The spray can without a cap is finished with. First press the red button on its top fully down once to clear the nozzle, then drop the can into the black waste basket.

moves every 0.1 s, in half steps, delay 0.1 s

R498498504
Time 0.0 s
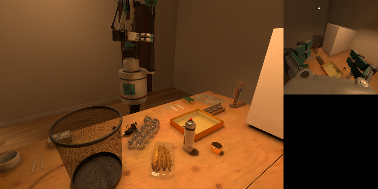C522 R518501512597509478478497403120e475430620

R498502504
R498516504e499518497
R499532502e500536500
R498544504e500544496
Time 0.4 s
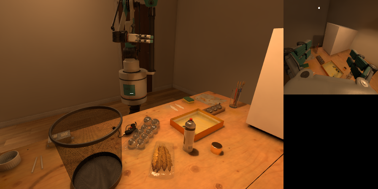C522 R518506511597509478478497403120e475434619

R498548504e498540490
R498542504e499540493
R498536504e499540502
R498530504e501540507
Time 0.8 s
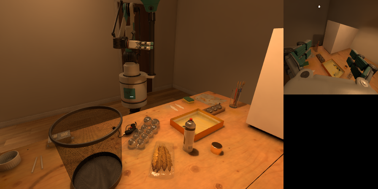C522 R518516512597509478478497402120e475443618

R498518504e503536512
hold
hold
hold
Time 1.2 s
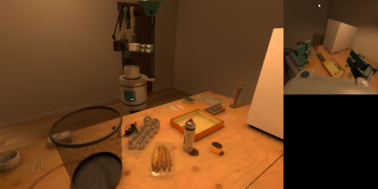C522 R518518512597509478478497402120e475447621

hold
hold
R504508486501504503500
R511518466504508506500
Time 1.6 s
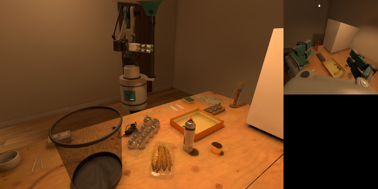C522 R519519510597510477477498403120e475447619

R519530445507510510500
R525540432509514513500
R527544422510518516500
R530546417512518517500
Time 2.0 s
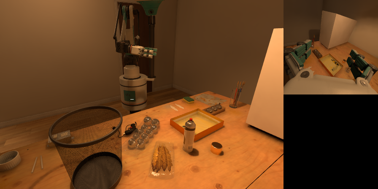C522 R524528495593520468467501406120e473447608

R528548416512518517500
R527548413509520518500
R529546414509520518500
R528546416512520517500
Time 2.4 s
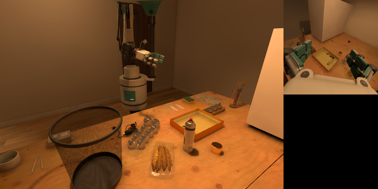C522 R532540473583536458453505412120e474448593

R528548416512518517500
R529548414511518518500
R529546414511520518500
R528546416510520516500
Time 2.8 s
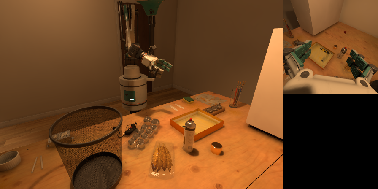C522 R538550455573549452442506419120e478451578

R528546416510520516500
R527546413512520517500
R529546414512518517500
R529546414511518518500
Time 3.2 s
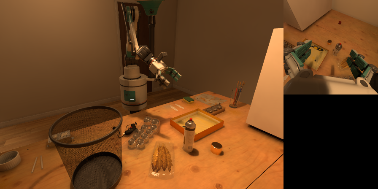C522 R545561435560561448431505428120e484458563

R526546415509520518500
R527544418510518516500
R524540425509516513500
R518532438508514512500
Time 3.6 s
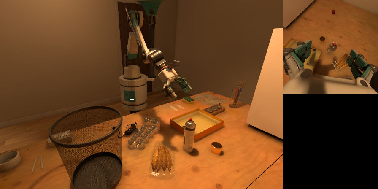C522 R552573415543572446421502439120e492468549

R512520459505510509500
R506510477504508506500
R502502490
R498498499
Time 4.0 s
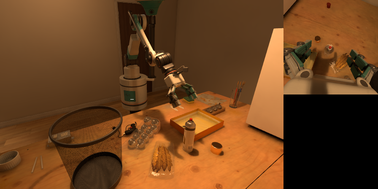C522 R554576410538575446418500442120e496473543

hold
hold
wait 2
R498494504
R497492505
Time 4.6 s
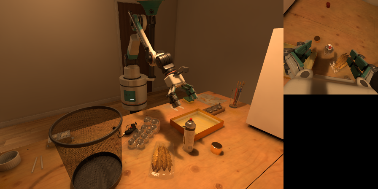C522 R553576410538575446418500442120e496473544

hold
hold
hold
R506502492500500500460
R513508482500500500460
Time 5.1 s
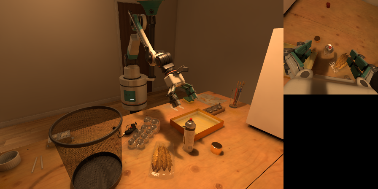C522 R553576410538575446418500443120e496474543

R515512478500500500460
R514510480
R514510480498500499460
R513512482498500499460
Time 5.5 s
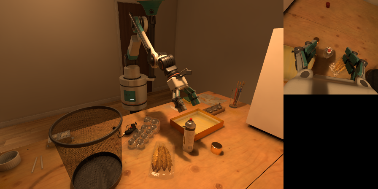C522 R557579404538575446418500442079e498479538

R511518485500500500460
R510520489500500500460
R506524492500500500460
R503526497500500500460
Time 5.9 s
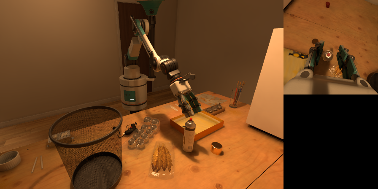C522 R560584401538575446418500442033e500484535

R500524500
R499520502
R499524502
R499530502
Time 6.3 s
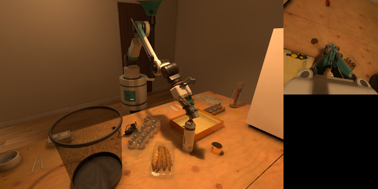C522 R560588400538575446418500443000e501486533

R500538500
R501546498
R501548498
R502504496500500500500
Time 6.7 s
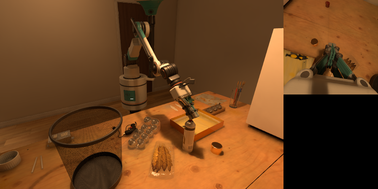C522 R560588401539573444418500443000e501486532

hold
hold
hold
hold
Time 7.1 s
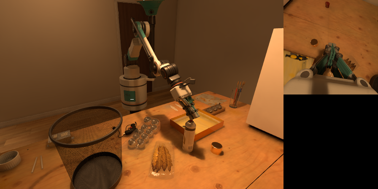C522 R560588400539574445418500443000e501485533

R500506500
R500504500
R500502500
R500500500
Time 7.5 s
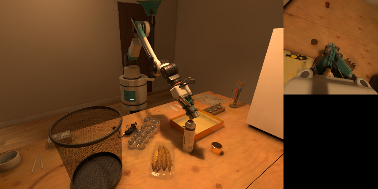C522 R560587400539574445418500443000e500485533

R499500502
R499498502
hold
R499496502
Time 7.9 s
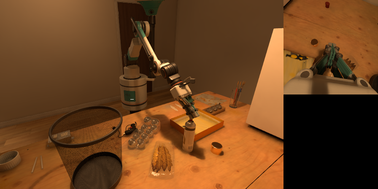C522 R560587400539574445418500443000e500485533

R498494504
R497490505500500500500
R496480509504500502500
R495474511504500502540
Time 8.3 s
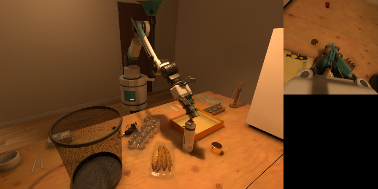C522 R560585401538575446418500443000e500484535

R497478507502500501540
R498486504500500500540
R499494502500500500540
R499508502500500500540
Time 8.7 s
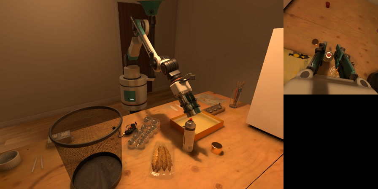C522 R560583401538575446418500443052e500482536

R499528502500500500540
R499550502500500500540
R499568502500500500519
R499576502
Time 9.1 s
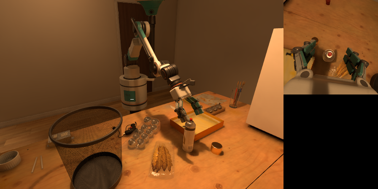C522 R560594401538575446418500443102e501488532

R499578502
R499568502
R499548502
R498528504
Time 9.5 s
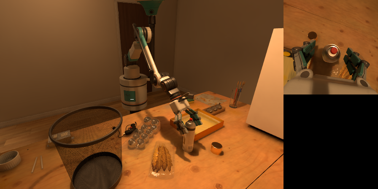C522 R560610401538575446418500443102e503496526

hold
hold
hold
hold
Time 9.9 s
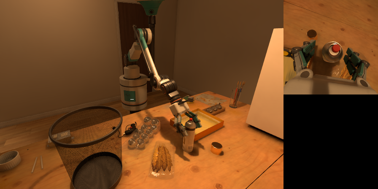C522 R560611401538575446418500443102e503497525

R499496502500500500460
R499496502500500500460
R499496502498500499460
R499496502498500499460
R498496504500500500460
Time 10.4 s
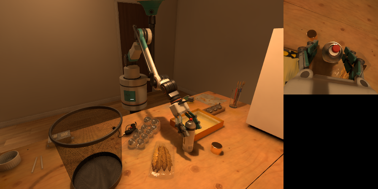C522 R560611401538575446418500443063e503497525

R498496504500500500460
R499496502500500500490
R499496502500500500490
R499486502500500500490
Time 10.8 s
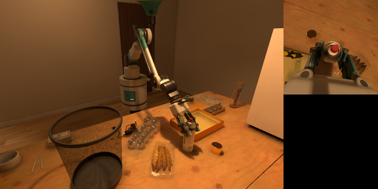C522 R560611401538575446418500443052e503497525

R498466504
R497438503
R497410503
R490396502
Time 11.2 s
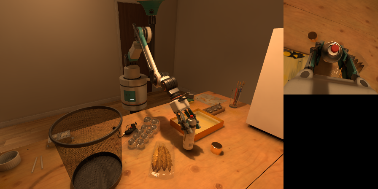C522 R560599401538576446418500443052e502490530

R483392499
R474392495
R462394491498504499500
R450400490498508499500
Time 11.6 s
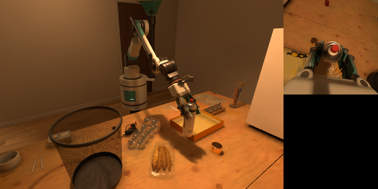C522 R555579400538576446418500443052e497479537

R441406488498510499500
R436410486498510499500
R430414485498510499500
R426418483498510499500
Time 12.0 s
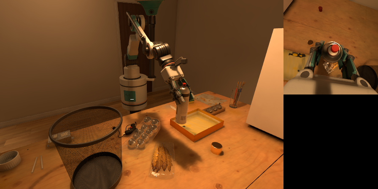C522 R540557396533575443413500450052e490472543

R422420482500510500500
R420426483500510500500
R414434482497510501500
R408440480497510501500
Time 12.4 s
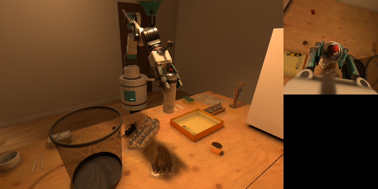C522 R525543392529576442410501456052e484469546

R404448478498510499500
R403456477498512499500
R398464477500516500500
R396472478500516500500
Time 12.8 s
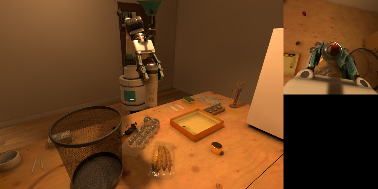C522 R503533386524575439407500464052e478469545

R396480478498514499500
R395486475497514501500
R395490475499514502500
R394494477500514500500
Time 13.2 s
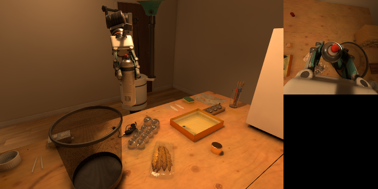C522 R477530380516575436403500475052e471472542

R392498476500514500500
R397498479500514500500
R407496481499512502500
R425496485497510501500
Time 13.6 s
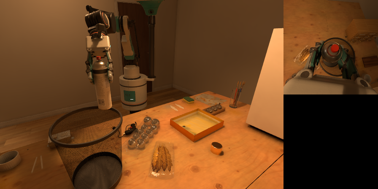C522 R457530375511576436401501484052e464477536

R447496491498508499500
R470496497
R488496501
hold
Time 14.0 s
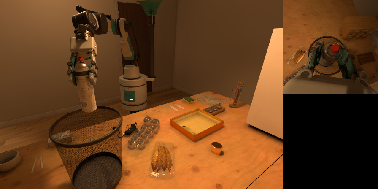C522 R447530372508575435401501489052e461479535

hold
hold
R499514497502500501500
R499536493504500502500
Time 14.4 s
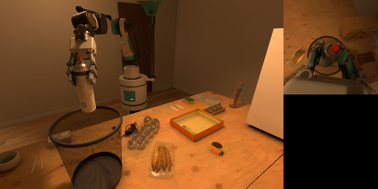C522 R447531372508575435401500489052e461480534

R500560485508500502500
R501576483511500501500
R500586480511498501500
R500590480511498501500
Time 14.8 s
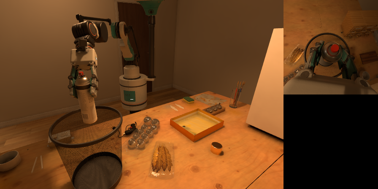C522 R447546368507579440401500488052e461490526

R499592482511500501500
R500592485510500502500
R501590487510498502500
R501588489511498501500
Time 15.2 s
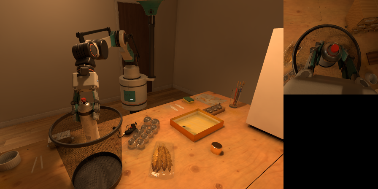C522 R448571363507585447401500487052e460505517

R499586493
R500584496504500500500
R501582498506500501500
R501580498
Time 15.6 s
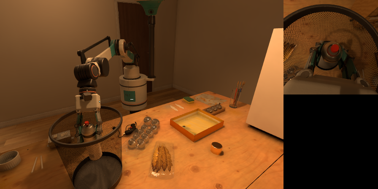C522 R448592361507587451401500487052e460519511

R498568499504500502500
R499550502
R499536502
R498526504
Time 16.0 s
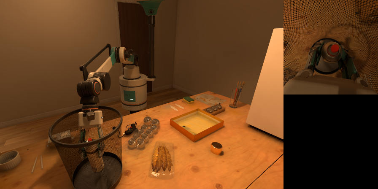C522 R448604360506588453401500487052e460528509

R498512504
hold
hold
hold
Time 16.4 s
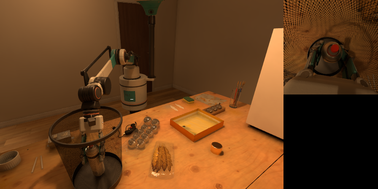C522 R448607360506588453401500487052e460529508

hold
R498496504500500500526
hold
hold
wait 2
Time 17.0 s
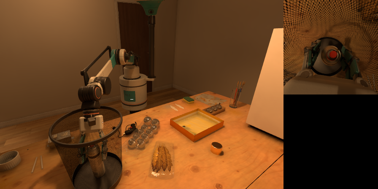C522 R448607360506588453401500487078e460529508

hold
R498484504
R500464504
R499438506
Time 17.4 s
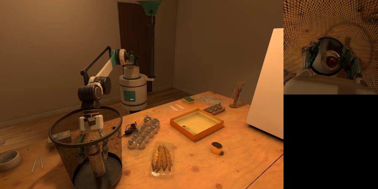C522 R448605360506588453401500487078e460527509

R498412508
R496398514
R496392518
R495392524496500498509
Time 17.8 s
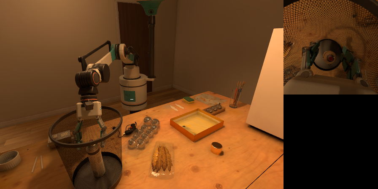C522 R448583362506588453401500487078e460515512

R495394535492502498500
R492398547486502498524
R492402556481502498500
R490410559479502497515
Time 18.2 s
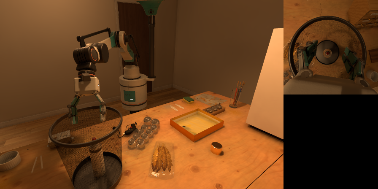C522 R447564370507584446401500488102e461490526

R490422559481504498500
R492438551486502498509
R495456535489500499500
R495474520494502499500
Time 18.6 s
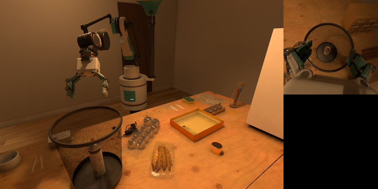C522 R445547382506576435401500490119e461474540

hold
R498496504
hold
hold
